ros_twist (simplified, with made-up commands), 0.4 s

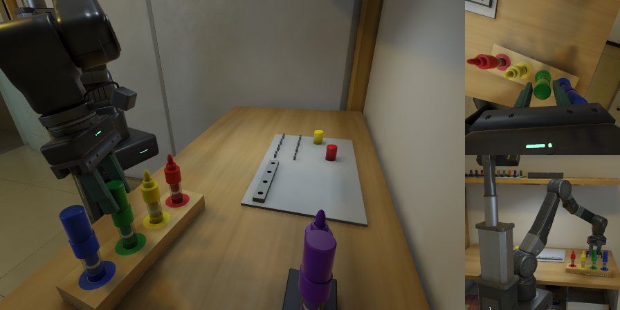R 572 -255 140, 17 12 -98, 60 -80 0, 42. Base. Camera 934 -409 370, -55 71 -44, 81 59 -5

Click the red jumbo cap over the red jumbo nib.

twist: {linear: {x: 0.001, y: 0.004, z: 0.083}, angular: {x: 0.00, y: 0.00, z: 0.00}}
gripper: {position: 0.047}
cmd_vel: {linear: {x: 0.000, y: 0.000}, angular: {z: 0.000}}
